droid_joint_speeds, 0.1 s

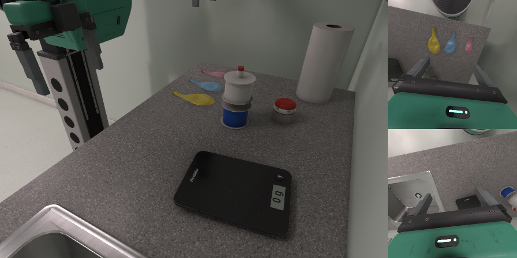R joints -18 118 21 115 -68 75 -148, 487 -419 237, 7 0 -100, -1 100 0, 110. L joints 109 33 -86 109 -70 98 -101, 494 94 289, 0 0 -100, 0 100 0, 110. Torso joints 677. Camera 880 -688 420, -39 71 -58, 88 48 0

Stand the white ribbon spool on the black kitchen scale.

[0.62, -0.57, -0.33, 0.41, -0.74, -0.15, 0.17, 0.00, -0.01, 0.01, 0.00, 0.02, 0.00, -0.01, 0.00, 0.00, 0.000]
